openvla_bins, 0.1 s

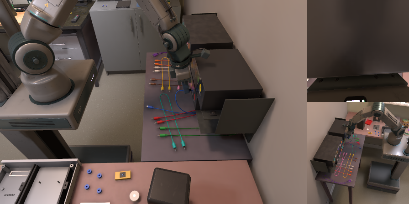R 131 -53 746, 27 68 68, 0 71 -71, 11. Base. Camera 1427, -4 -71 -70

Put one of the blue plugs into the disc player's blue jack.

131 128 127 128 128 128 0 128 128 128
